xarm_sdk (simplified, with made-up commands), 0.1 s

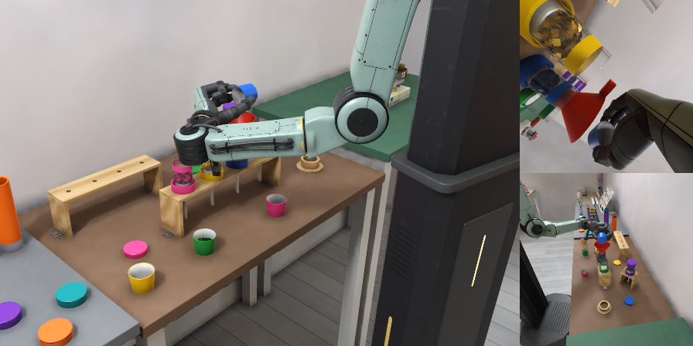R 467 94 286, 16 -98 15, 99 16 3, 44, tips 20 23 149, 31 86 150, 8 87 150, -13 52 67. Camera -603 738 733, 74 -49 -47, -54 -84 2
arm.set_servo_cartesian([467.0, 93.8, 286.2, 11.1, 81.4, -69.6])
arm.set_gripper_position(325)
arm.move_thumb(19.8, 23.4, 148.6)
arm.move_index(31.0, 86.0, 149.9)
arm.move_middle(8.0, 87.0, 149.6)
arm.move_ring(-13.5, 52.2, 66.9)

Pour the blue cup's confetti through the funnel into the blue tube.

arm.set_servo_cartesian([467.7, 93.9, 288.1, 86.8, 85.4, 2.9])
arm.set_gripper_position(214)
arm.move_thumb(20.5, 33.3, 147.3)
arm.move_index(30.4, 81.1, 149.1)
arm.move_middle(7.9, 82.1, 148.4)
arm.move_ring(-13.5, 52.3, 66.9)
